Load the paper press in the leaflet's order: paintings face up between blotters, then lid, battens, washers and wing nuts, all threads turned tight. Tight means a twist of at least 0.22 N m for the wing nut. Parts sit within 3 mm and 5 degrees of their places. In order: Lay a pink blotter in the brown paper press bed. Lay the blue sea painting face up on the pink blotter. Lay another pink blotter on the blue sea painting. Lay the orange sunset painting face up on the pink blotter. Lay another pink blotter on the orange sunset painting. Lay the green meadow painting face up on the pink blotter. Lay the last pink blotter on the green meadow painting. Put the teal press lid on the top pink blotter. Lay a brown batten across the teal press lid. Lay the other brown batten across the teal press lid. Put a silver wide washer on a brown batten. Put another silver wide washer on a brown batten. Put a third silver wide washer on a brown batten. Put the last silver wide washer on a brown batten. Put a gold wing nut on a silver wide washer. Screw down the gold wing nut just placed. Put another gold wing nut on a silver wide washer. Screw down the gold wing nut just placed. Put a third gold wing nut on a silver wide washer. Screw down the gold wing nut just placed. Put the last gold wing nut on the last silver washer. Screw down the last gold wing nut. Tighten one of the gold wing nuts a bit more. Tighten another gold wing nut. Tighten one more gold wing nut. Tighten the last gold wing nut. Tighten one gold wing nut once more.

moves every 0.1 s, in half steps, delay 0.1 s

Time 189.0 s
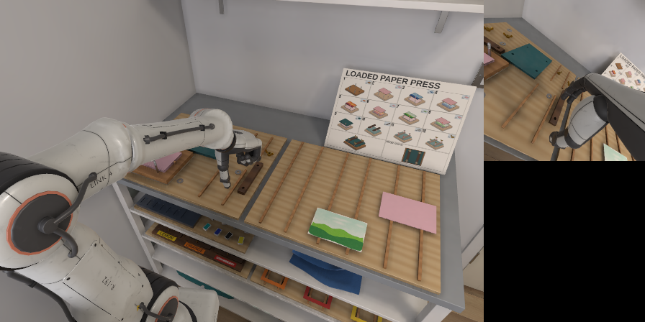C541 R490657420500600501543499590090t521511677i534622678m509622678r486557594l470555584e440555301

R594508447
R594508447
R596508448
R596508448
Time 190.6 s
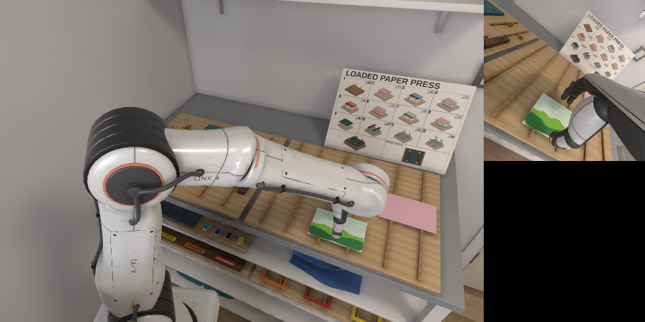C541 R562668382500600501542499591090t521511677i534622678m509622678r486557594l470555584e465556320

hold
R497498500
hold
hold
R497498500
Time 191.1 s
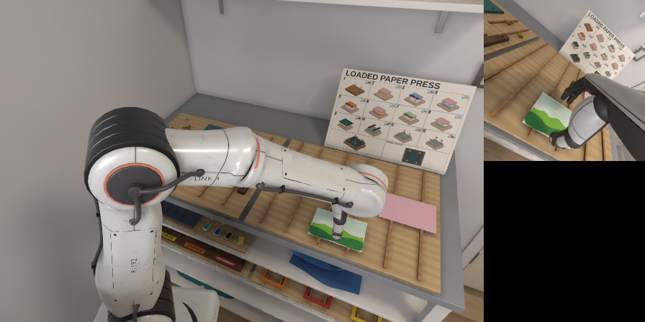C541 R562668382501600501542499591090t521511677i534622678m509622678r486557594l470555584e465556320

R496500501
hold
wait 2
R498508501
R498518501
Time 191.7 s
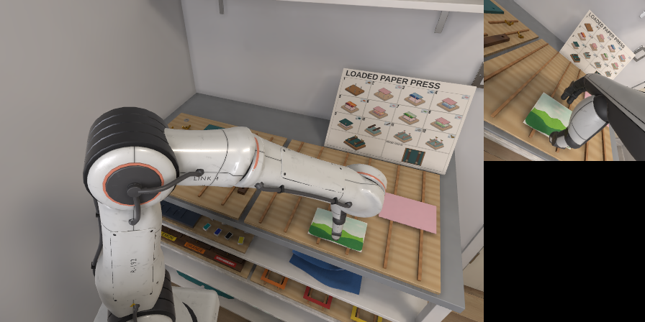C541 R562668382501600501542499591090t521511677i534622678m509622678r486557594l470555584e465556320

R498524501
R497522500
R497520500
R497516500
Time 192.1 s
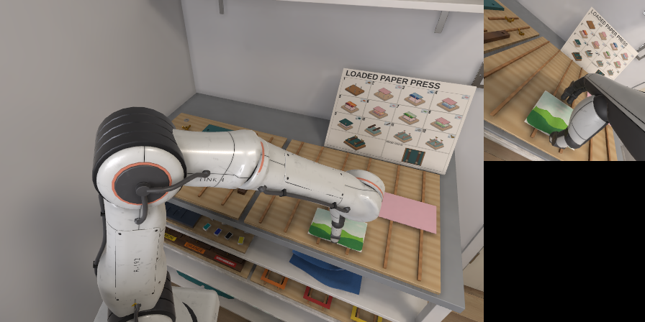C541 R562673382500600501542499591090t521511677i534622678m509622678r486557594l470555584e467557321

hold
hold
Ri500499500
R500500500t501501500
Rt501502500i500498500m500497500
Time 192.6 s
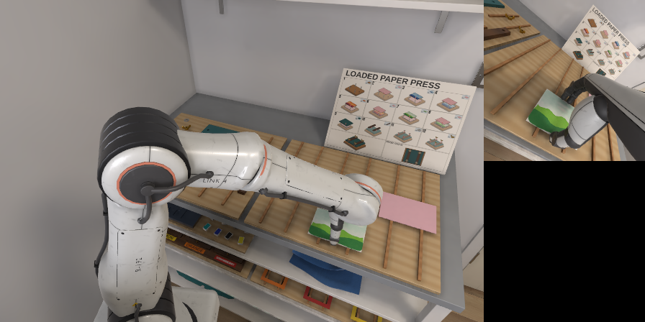C541 R562675382501600501542499591089t521511677i534621678m509621678r486557594l470555584e468557321

Rt500505500i500496500m500495500
Ri500496500m500495500
Ri500495500m500499500
Rt500504500i500495500
R497500500t500504500i500495500
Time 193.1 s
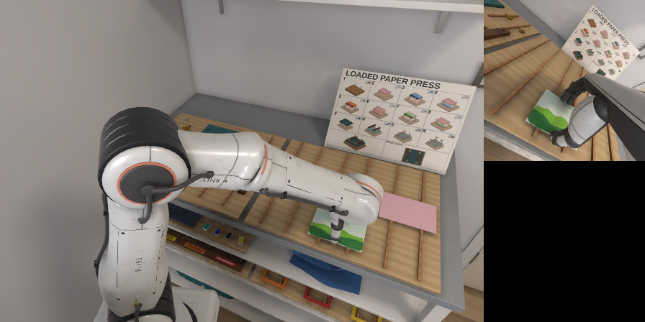C541 R562675383501600501542499591082t521514677i534616678m509619678r486557594l470555584e468557321

Rt500504500i500500499
Rt501500500
Rt501508500i500496500m500496500r500500498l500500499
Rt501517499i499491500m500491499r500500496l500500497
Rt502524498i499488500m499488498r500500496l501501496
Rt502523497i499488499r500500496l501501496
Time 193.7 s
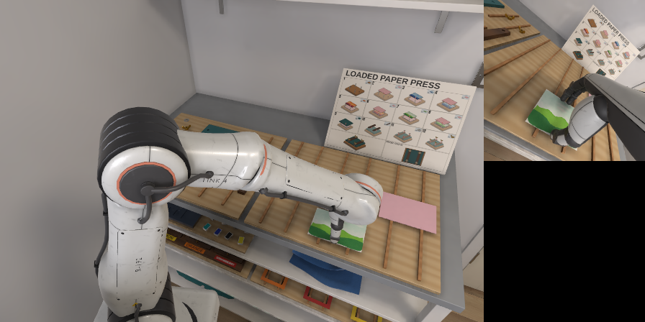C541 R561675383501600501542499591079t521516677i534615678m509619678r486557592l470555583e468557321

R499500498r500500496l501501496
Rr500500496
Rt502523497r500501496l500501497
R497496500r500501496l500501497
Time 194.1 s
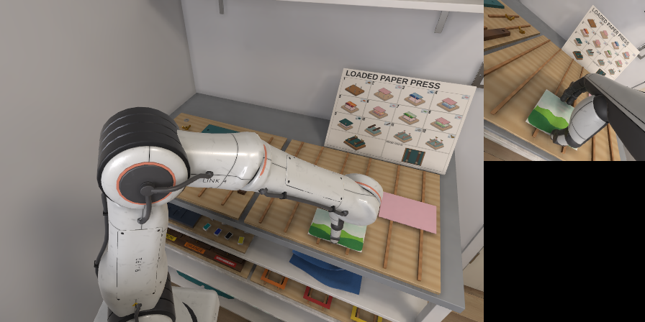C541 R561675382500600501542499591079t520516677i534615678m509619678r486557587l470557578e468557321

R496480501
R491462505r499501496l500501497
R468452518
R440456531
